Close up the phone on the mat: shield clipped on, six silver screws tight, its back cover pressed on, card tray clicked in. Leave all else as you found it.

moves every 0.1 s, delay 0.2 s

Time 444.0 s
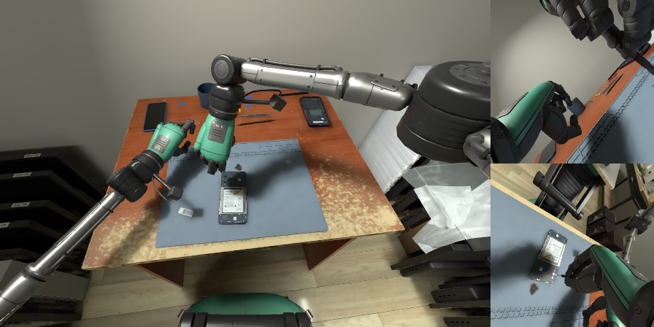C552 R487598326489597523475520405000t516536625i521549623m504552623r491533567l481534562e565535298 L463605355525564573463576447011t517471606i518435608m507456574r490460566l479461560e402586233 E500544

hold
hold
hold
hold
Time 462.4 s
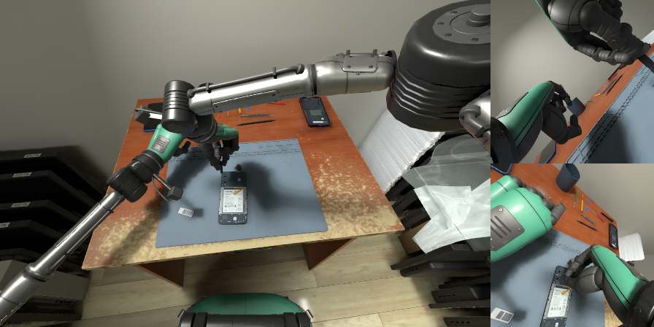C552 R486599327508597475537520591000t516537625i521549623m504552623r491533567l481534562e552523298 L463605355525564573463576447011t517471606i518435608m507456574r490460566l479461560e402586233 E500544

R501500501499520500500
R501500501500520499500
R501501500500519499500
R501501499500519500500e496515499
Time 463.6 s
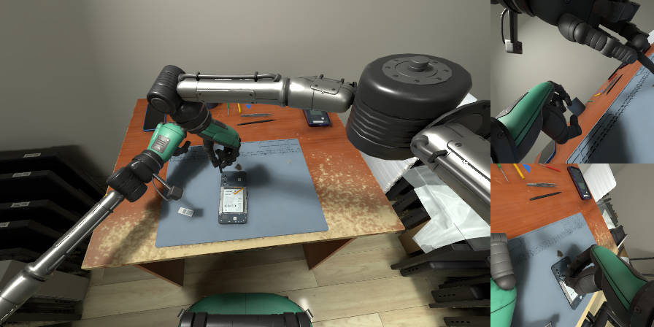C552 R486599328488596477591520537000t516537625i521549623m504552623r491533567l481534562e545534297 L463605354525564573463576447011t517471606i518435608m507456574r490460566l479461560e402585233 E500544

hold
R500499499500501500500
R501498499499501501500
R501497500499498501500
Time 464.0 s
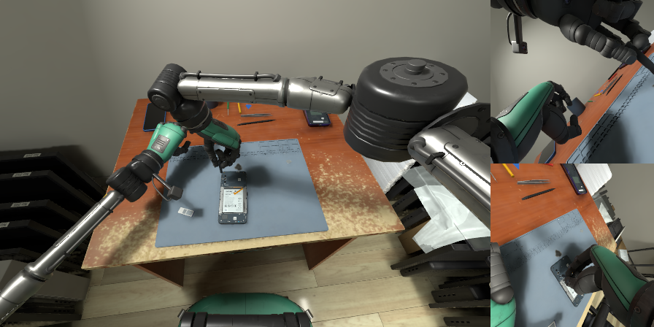C552 R486599328487597477592520533000t516537625i521549623m504552623r491533567l481534562e545534297 L463605354525564573463576447011t517471606i518435608m507456574r490460566l479461560e402585233 E500544

R500497501500492501500
R499498501500480500500
R498499500500469500500
R497499500501457500500e513487502
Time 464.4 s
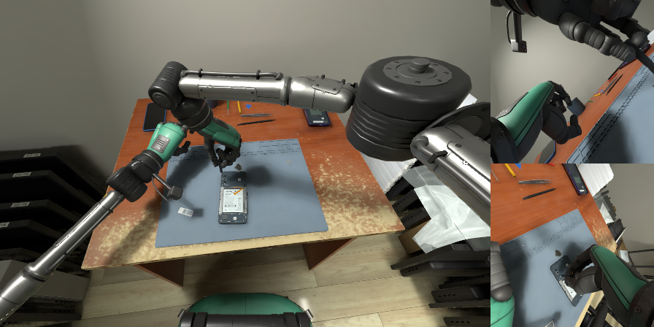C552 R486598328488596476590521539000t516537625i521549623m504552623r491533567l481534562e547533297 L463605354525564573463576447011t517471606i518435608m507456574r490460566l479461560e402585233 E500544

R496499500501448500500
R497499499501442500500
R497500497500441500500e527488501
R498500497500441500500
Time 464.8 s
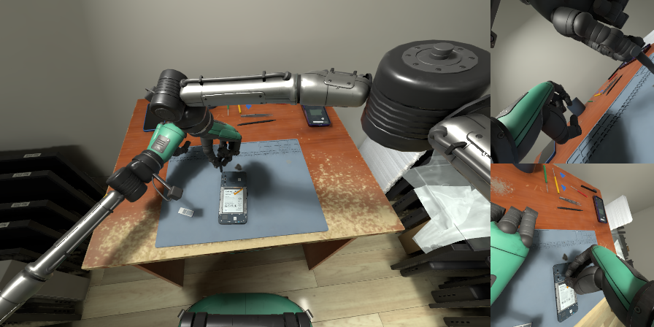C552 R486598328505596473550521584000t516537625i521549623m504552623r491533567l481534562e553529298 L463605354525564573463576447011t517471606i518435608m507456574r490460566l479461560e403585233 E500544

R498500497500441501500e531491499
R499500496500441501500
R499499495500441501500e531496496
R500499496500441500500e529498495
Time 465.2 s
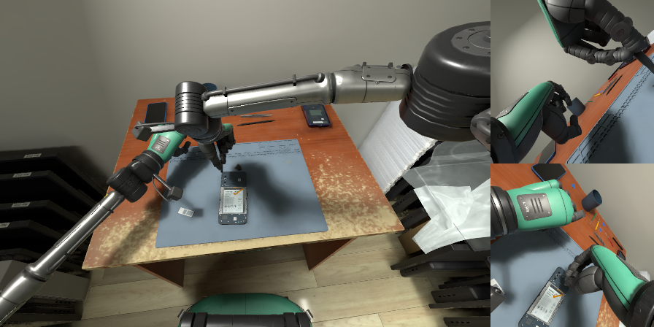C552 R485599327523596485472521594000t516537625i521549623m504552623r491533567l481534562e565526298 L463605355525564573463576447011t517471606i518435608m507456574r490460566l479461560e402586233 E500544

R501499496500442500500e525500495
R502500496500443501500e520504496
R502500497500445501500
R503500499500446501500
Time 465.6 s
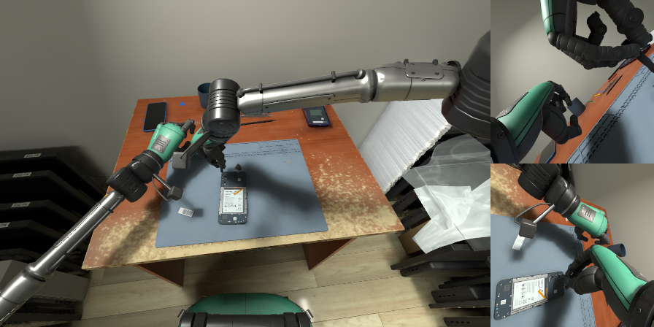C552 R485598325526596509409522535000t516537625i521549623m504552623r491533567l481534562e575525296 L463605355525564573463576447011t517471606i518435608m507456574r490460566l479461560e402586233 E500544

R503500499499447501500
R503500499499445500500
R503500499500443500500e487516502
R504500499500441500500
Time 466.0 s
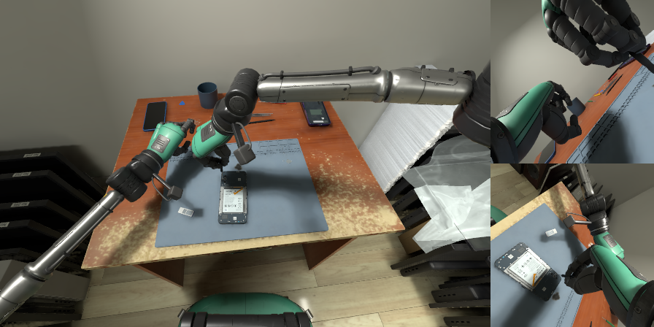C553 R486598325515596523406521473000t516537625i521549623m504552623r491533567l481534562e577531296 L463605354525564573463576447011t517471606i518435608m507456574r490460566l479461560e402585233 E500544

R504500501500441500500
R503501501500446500500e472506505
R502500502500455500500
R502500501500471500500
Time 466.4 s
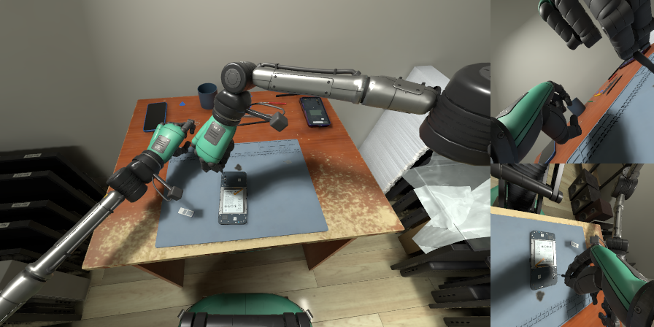C552 R487598326492596526462521410000t516537625i521549623m504552623r491533567l481534562e568536297 L463605355525564573463576447011t517471606i518435608m507456574r490460566l479461560e402586233 E500544

R501500500500489500500
R500501500500502500500
R500501499500508499500
R500501500500508499500
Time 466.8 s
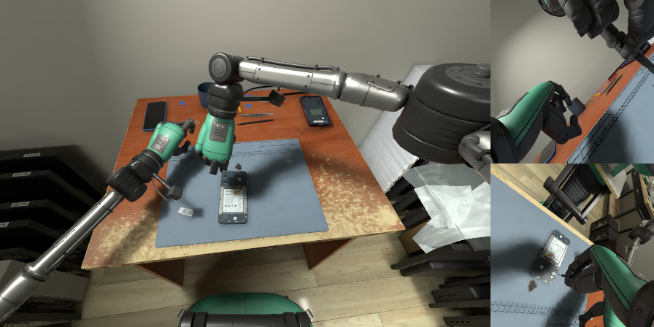C553 R485604327485596522486520403000t516537625i521549623m504552623r491533567l481534562e562542299 L460611355524564573463576446011t517471606i518435608m507456574r490460566l479461560e401591232 E500544

R500501500501507500500
R500500500500505500500
hold
hold
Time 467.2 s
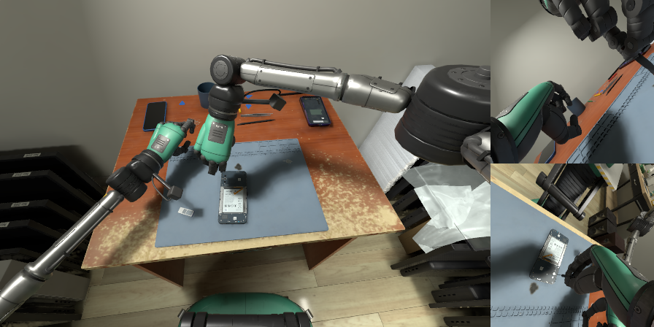C553 R487599326488596524475521405000t516537625i521549623m504552623r491533567l481534562e565536297 L463605354525564573463576447011t517471606i518435608m507456574r490460566l479461560e402585233 E500544

hold
R499500500500501500500
R499500500501503500500
hold
R500500500500502500500
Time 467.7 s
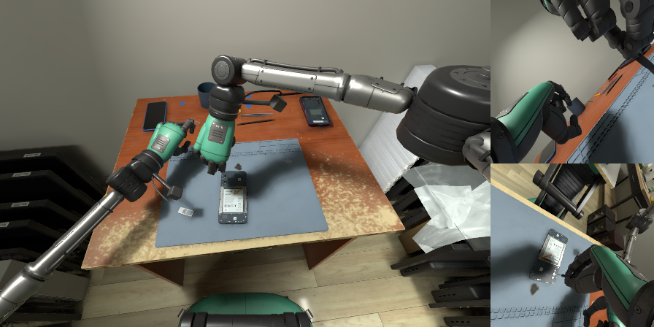C553 R487599326489596524473521406000t516537625i521549623m504552623r491533567l481534562e565536297 L463605354525564573463576447011t517471606i518435608m507456574r490460566l479461560e402585233 E500544

hold
hold
hold
hold
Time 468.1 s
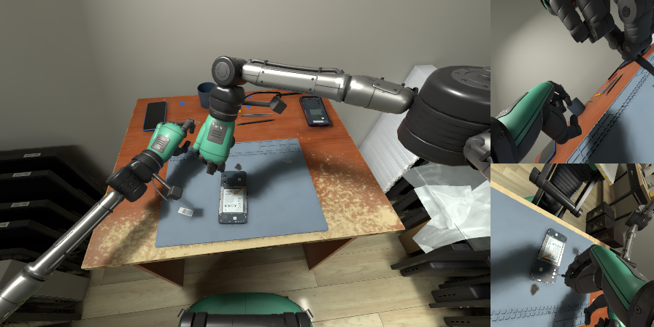C553 R487599326490596525471521407000t516537625i521549623m504552623r491533567l481534562e566536297 L463605354525564573463576447011t517471606i518435608m507456574r490460566l479461560e402585233 E500544

R500499499
R500499499500501500500e501496500
R500499500500503500500
hold
R500500500500502501500
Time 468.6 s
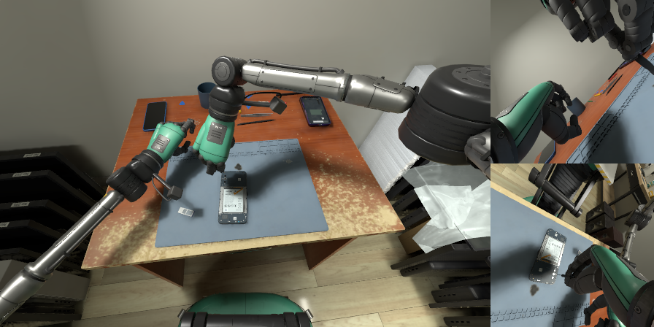C553 R487599326490596525469521407000t516537625i521549623m504552623r491533567l481534562e566535297 L463604354525564573463576447011t517471606i518435608m507456574r490460566l479461560e402585233 E500544

R500501500
hold
hold
hold
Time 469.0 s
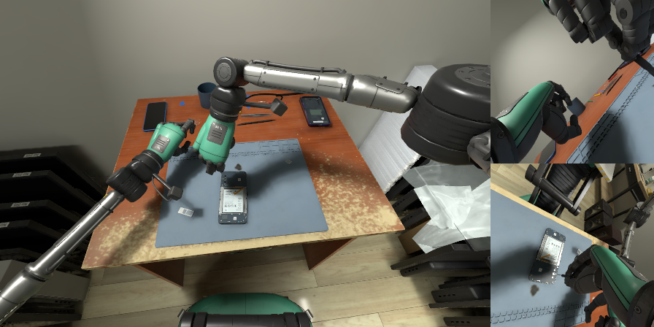C552 R487599326490596525467521408000t516537625i521549623m504552623r491533567l481534562e566536297 L463605354525564573463576447011t517471606i518435608m507456574r490460566l479461560e402585233 E500544

hold
R500499499
R500499499500501500500
R500499500500503500500
hold
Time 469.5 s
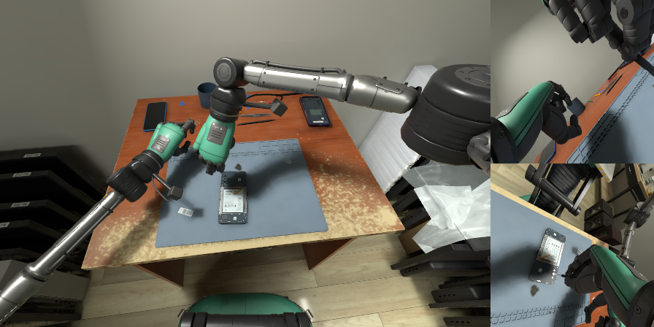C552 R487599326490596525467521408000t516537625i521549623m504552623r491533567l481534562e567536297 L463605354525564573463576447011t517471606i518435608m507456574r490460566l479461560e402585233 E500544

R500500500500502500500
hold
hold
hold
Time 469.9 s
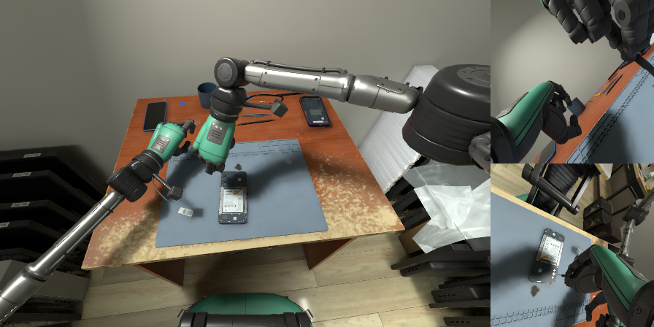C552 R487599326491596525464521409000t516537625i521549623m504552623r491533567l481534562e567536297 L463605354525564573463576447011t517471606i518435608m507456574r490460566l479461560e402585233 E500544

hold
R500500500
hold
hold
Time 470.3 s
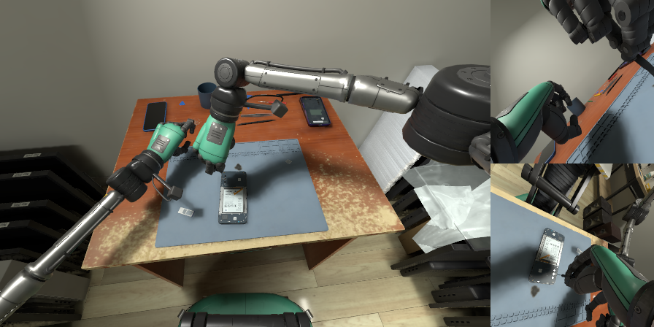C552 R487599326491596525464521409000t516537625i521549623m504552623r491533567l481534562e567536297 L463605354525564573463576447011t517471606i518435608m507456574r490460566l479461560e402585233 E500544

hold
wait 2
R500501499
hold
hold
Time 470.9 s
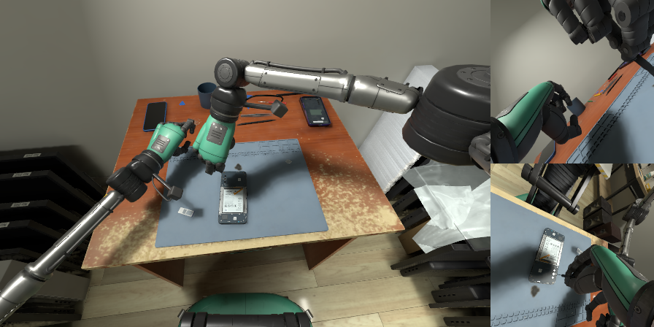C552 R487599326491596525464521409000t516537625i521549623m504552623r491533567l481534562e567536297 L463605354525564573463576447011t517471606i518435608m507456574r490460566l479461560e402585233 E500544

R500501500500504500500
R500501500500508500500
R500500500500512500500
R499500500500515500500
